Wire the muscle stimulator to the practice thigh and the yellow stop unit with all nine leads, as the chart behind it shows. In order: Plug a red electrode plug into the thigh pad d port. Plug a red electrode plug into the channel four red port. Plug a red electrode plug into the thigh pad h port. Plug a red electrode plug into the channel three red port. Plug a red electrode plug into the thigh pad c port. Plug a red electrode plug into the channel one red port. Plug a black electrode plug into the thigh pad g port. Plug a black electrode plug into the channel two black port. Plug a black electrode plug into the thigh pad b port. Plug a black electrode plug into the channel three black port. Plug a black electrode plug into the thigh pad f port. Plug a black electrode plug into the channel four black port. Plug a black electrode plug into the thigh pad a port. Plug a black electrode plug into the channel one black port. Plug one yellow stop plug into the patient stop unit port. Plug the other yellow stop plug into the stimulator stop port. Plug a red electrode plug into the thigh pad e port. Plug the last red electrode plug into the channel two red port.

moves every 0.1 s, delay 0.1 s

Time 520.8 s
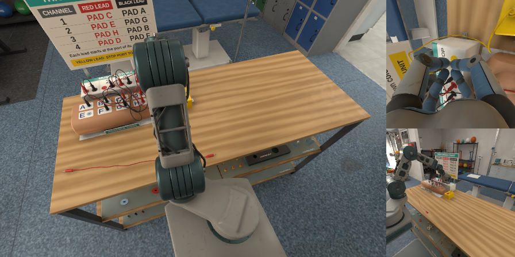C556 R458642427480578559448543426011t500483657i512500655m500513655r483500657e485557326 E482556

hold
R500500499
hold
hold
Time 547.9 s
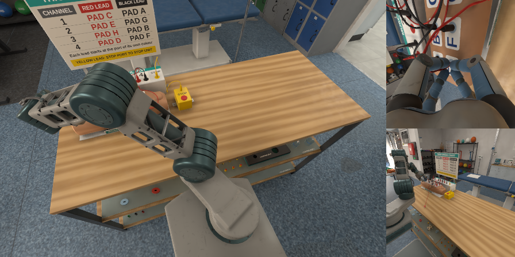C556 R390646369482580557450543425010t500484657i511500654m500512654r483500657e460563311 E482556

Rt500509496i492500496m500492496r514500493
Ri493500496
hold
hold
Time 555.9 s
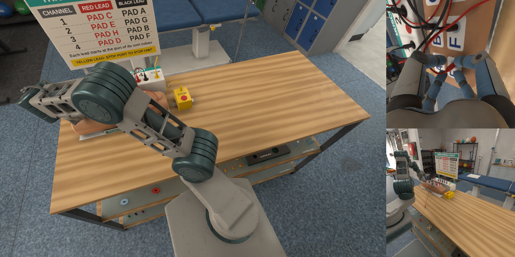C556 R389647372484585551451538422030t500474658i523500656m500523656r475500658e458565314 E482556

Rt500498500i504500502
Rt500499500i505500502m500505502
R500501499t500501500
R501498497i506500502m500506502
R501496496t500501500m500506502
Rt500501500
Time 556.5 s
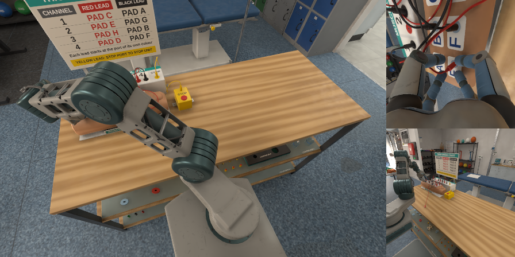C556 R389646371484585551451538422034t500473658i525500657m500525657r474500658e459564314 E482556

Rt500501500i499500500m500499500
Ri497500499m500497499
Rt500501500
R501497499500500501500t500499500i500500499m500500499r499500500
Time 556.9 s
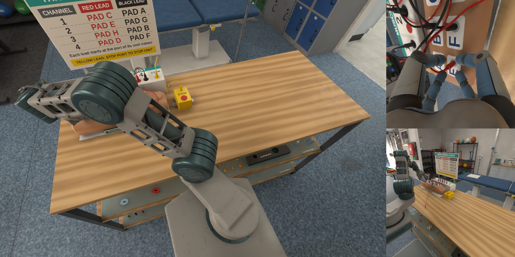C556 R389646371484585551451538422034t500474658i527500658m500527658r474500658e459564314 E482556

R502482496501499504500
R504466492502499508500i501500500m500501500
R509454489502500510500r499500500
R514452487501503511500
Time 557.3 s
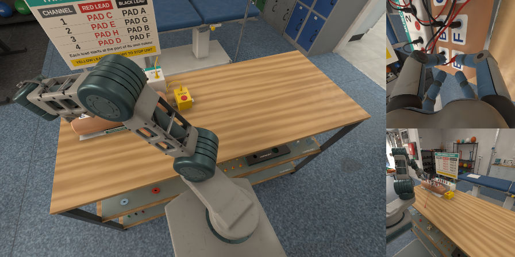C556 R390636368477582552449535422035t500473658i527500657m500527657r474500658e465560312 E482556

R521458487500509510500e535483493
R527466487499514509500
R530477489498517507500
R530486490497518504500
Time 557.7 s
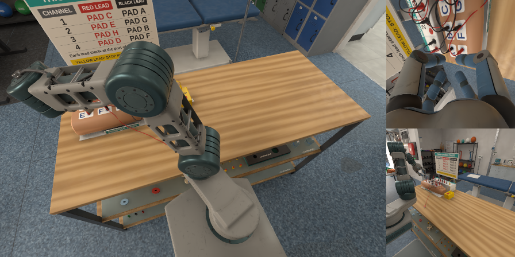C556 R401618362473578556431525432036t500473658i527500657m500528657r473500658e482551308 E482556

R529492491497519503500
R529496493498520502500
R530498493498520502500
R529500492497519502500
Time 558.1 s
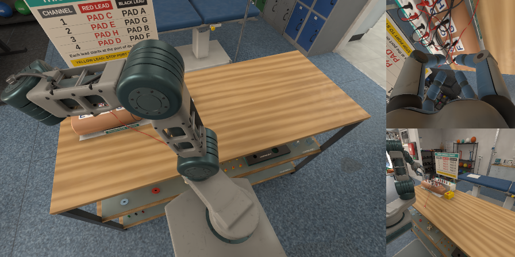C556 R414615359486579559414519453036t500473658i527500657m500528657r473500658e486549305 E482556

R530500492497519502500
R530501493497519502500
R530502493497520502500
R530502493497520502500
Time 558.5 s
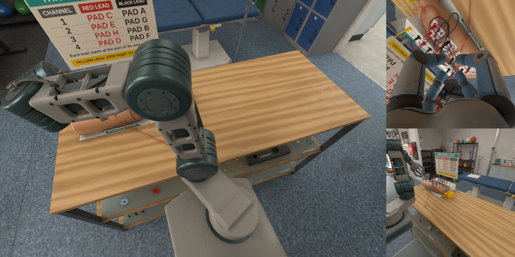C556 R427616356499582558403514478036t500473658i527500657m500528657r473500658e489548304 E482556

R530502493496519502500
R530502492496519502500
R530503493497520502500
R529504493497519501500
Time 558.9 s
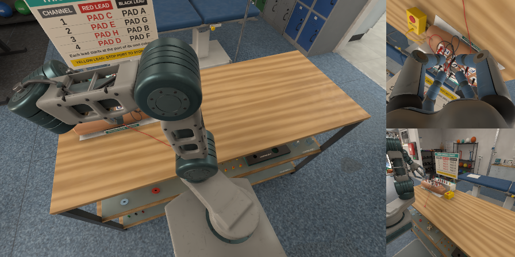C556 R439616353509584553400509502036t500473658i527500657m500528657r473500658e492547303 E482556

R529504493497519501500
R530504493497520500500
R529505493497519499500
R527507494497519498500
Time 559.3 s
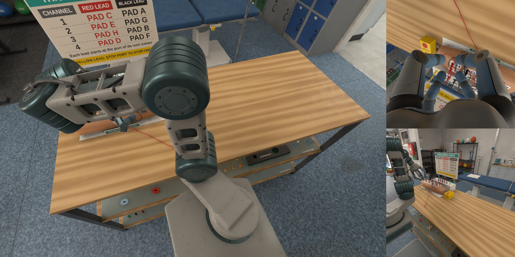C556 R452618349522586545405508530036t500473658i527500657m500528657r473500658e495547304 E482556

R526510495497519497500
R525512495497519495500
R524514495496518494500
R521516495496517492500
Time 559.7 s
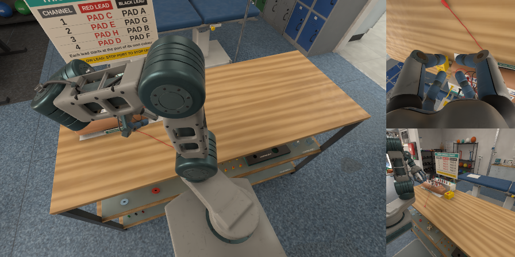C556 R465623346539586532419516557036t500473658i527500657m500528657r473500658e493547305 E482556

R519519497496516490500
R516521497495515489500
R513523498495513488500
R511525499494512487500
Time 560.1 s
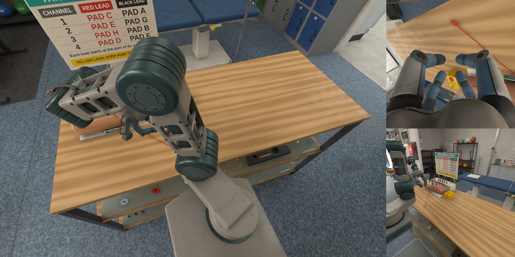C556 R472631345556581517436530570036t500473658i527500657m500528657r473500658e485549308 E482556

R507528500493511486500
R505529501493509486500
R504529501493508486500
R503526501493507487500
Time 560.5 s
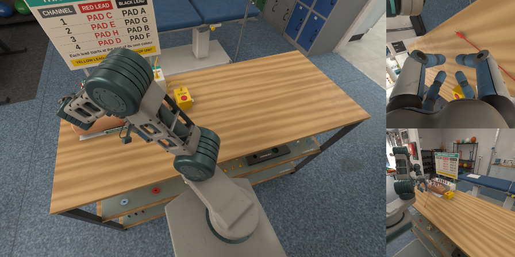C556 R475643344574568500455549575036t500473658i527500657m500528657r473500658e468558314 E482556

R501516500496504492500
R500506500
hold
hold
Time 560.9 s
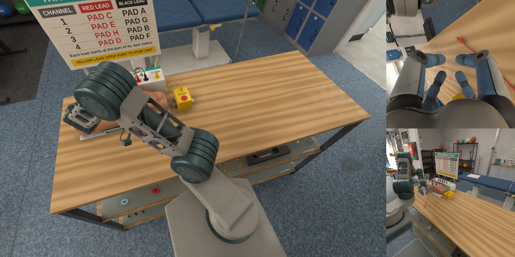C556 R476648344580560493465557574036t500473658i527500657m500528657r473500658e456568319 E482556

hold
hold
R511501501500506501500
R521504502500512501500
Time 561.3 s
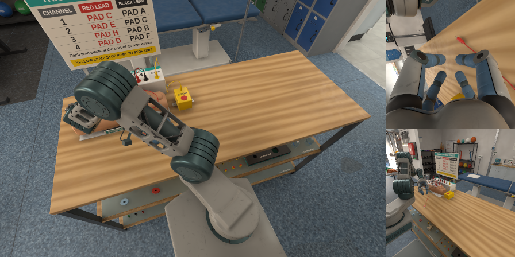C556 R476648344580560492465556575036t500473658i527500657m500528657r473500658e457568319 E482556

R527507504500515501500
R526510502500515501500
R523518501499514500500
R520525501499512500500
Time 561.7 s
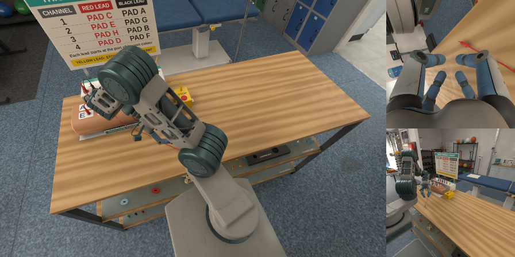C556 R487652344576560476481556581036t500473658i527500657m500528657r473500658e467564327 E482556

R513526500500508501500
R506522499
R502513499500501501500
R500505500
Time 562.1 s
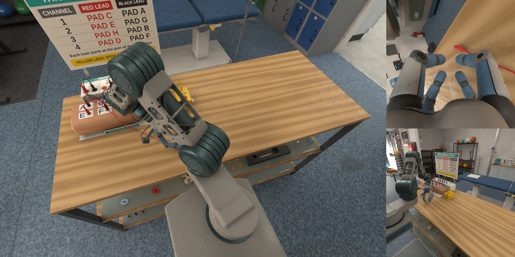C556 R492663344574560468489557582036t500473658i527500657m500528657r473500658e469566334 E482556

hold
hold
R505501489
R510504478
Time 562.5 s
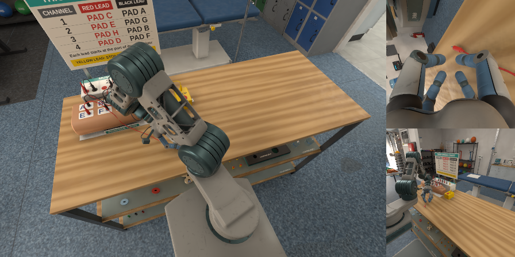C556 R492663343573560468489557582036t500473658i527500657m500528657r473500658e469567335 E482556

R510507477501499501500
R506510484
R503510492
R501510498
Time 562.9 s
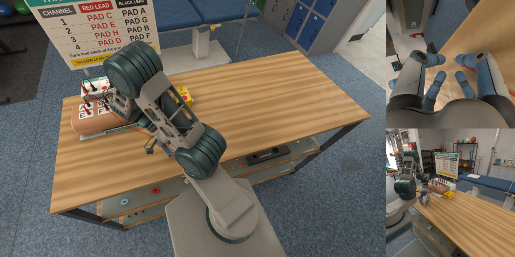C556 R496667335573561469488556582036t500473658i527500657m500528657r473500658e469564332 E482556

R500508500
R500506500
R500505500
R500507501t500506500i496500501m500496501r506500500
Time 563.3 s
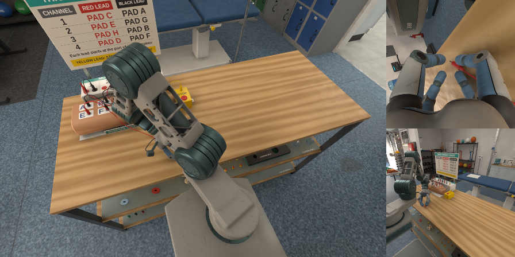C556 R496670335573560469489556582033t500473658i525500657m500525657r473500658e467566333 E482556

R500508501i497500501m500497501
R501508501t500506500i498500502m500499502r506500500
R501507500t500502499i503500501m500503501r502500499
Rt500503498i499500500m500499500r505500497
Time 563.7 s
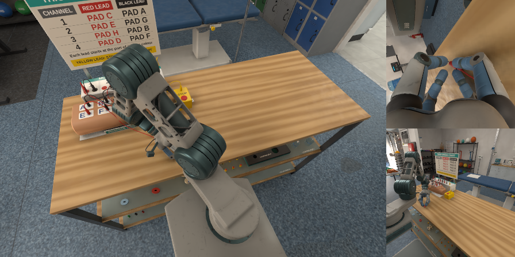C556 R495671335573561469489556582020t500479658i517500655m500518655r479500658e467567334 E482556

Rr505500497
Rt500502499
R501505501
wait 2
R501502501
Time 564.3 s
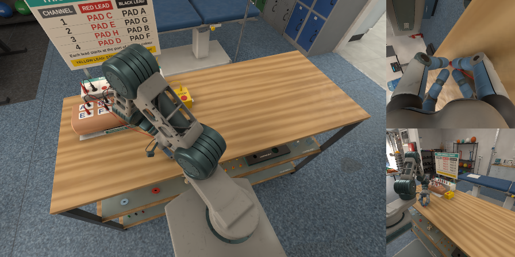C556 R495671335573561469488556582016t500482656i517500655m500517655r483500655e467567334 E482556

R501498501t500499500i502500501m500502501r499500501
R501493501
R501489500
R501484499t500501500i498500500m500498500
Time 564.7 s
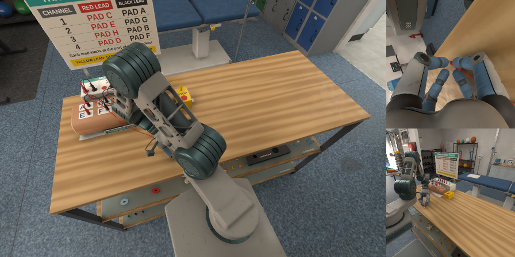C556 R496669335573561469488556582020t500481656i519500656m500519656r483500656e468566333 E482556

R500483500t500501500
R500489500
Ri498500499m500498499r501500499
Rt500501500
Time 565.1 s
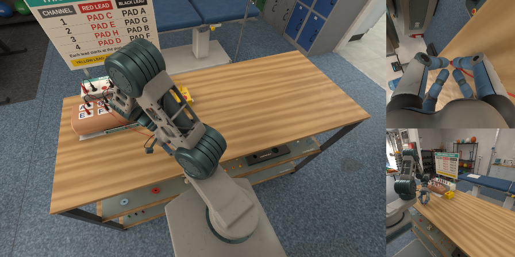C556 R496664335573561469488556582018t500482656i519500656m500519656r482500656e471562330 E482556

R500500500r501500500
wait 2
R500487500506499504500
R500474500512498509500
R501469498515497511500
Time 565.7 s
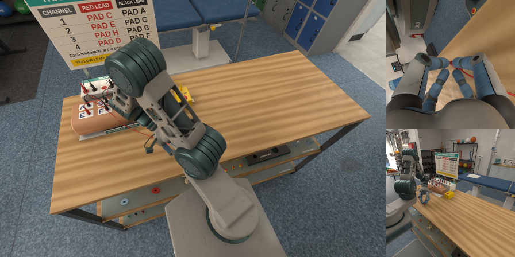C556 R496662335572563471487553584017t500483656i518500656m500519656r483500656e474559327 E482556

R500470500515498511500
R494472504515499510500
R489473508515499510500
R481475513515500510500
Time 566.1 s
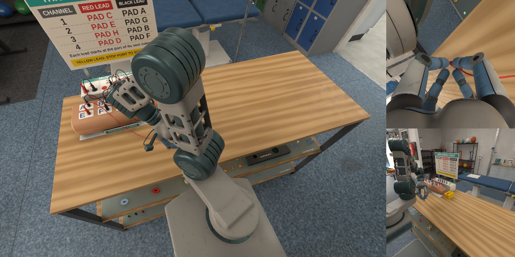C556 R494649336560579490477529593017t500483656i518500656m500519656r483500656e493548312 E482556

R475477518514501510500
R473479520514502511500
R472480520514502511500
R473481519514503511500
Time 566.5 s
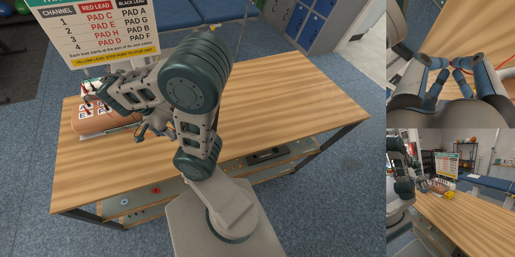C556 R483638345544589510476501597017t500483656i518500656m500519656r483500656e504546305 E482556

R472484519514504512500
R470486520514504513500
R469486522513505513500
R464488526512505513500
